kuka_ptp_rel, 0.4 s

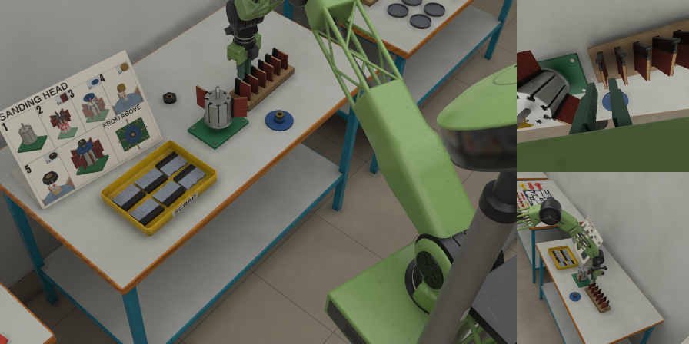R joints 7 62 77 1 41 155, 1020 -113 116, -1 1 -100, 31 -95 -1, 20. Torso joints 816. Base. Camera -320 775 1506, 53 -38 -76, -56 -83 3

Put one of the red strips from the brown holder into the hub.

PTP_REL {A1 -0.05, A2 0.09, A3 0.26, A4 -0.54, A5 -0.66, A6 0.50}
